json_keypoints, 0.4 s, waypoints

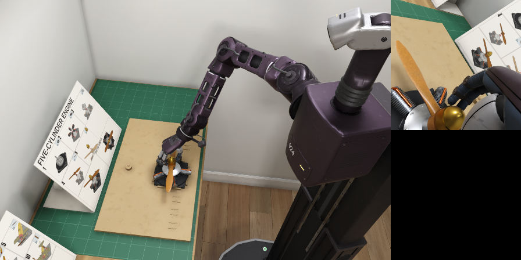R 379 -344 107, 0 0 -100, 99 14 0, 35, tips 12 15 104, 20 63 105, 5 63 105, -8 34 51, -18 33 47. Base. Camera 549 476 1179, -20 -65 -73, -97 24 5
{"arm": {"points": [378.8, -344.1, 226.8, 352.0, -348.3, 106.7, 406.6, -340.5, 106.9], "thumb": [12.3, 15.4, 104.2], "index": [20.2, 63.0, 105.1], "middle": [4.8, 63.4, 105.2], "ring": [-8.4, 34.2, 51.4], "little": [-17.8, 33.0, 47.4]}, "base": [0.0, 0.0, 0.000]}

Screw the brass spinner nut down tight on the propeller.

{"arm": {"points": [378.3, -344.7, 226.9, 364.7, -369.0, 107.0, 391.7, -320.9, 106.8], "thumb": [12.4, 15.5, 104.2], "index": [20.1, 62.4, 105.1], "middle": [4.8, 63.5, 105.1], "ring": [-8.4, 32.5, 53.5], "little": [-17.8, 33.0, 48.9]}}
